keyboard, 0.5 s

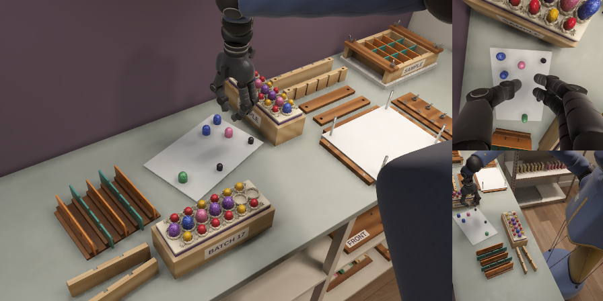R 48 733 930, 0 100 -2, 78 -1 -63, 22, tips 0 -23 176, 15 21 178, -15 21 178. Camera 866, 3 69 72, 100 -4 0

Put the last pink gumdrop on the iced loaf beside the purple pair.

> d1 f46 w29 x1
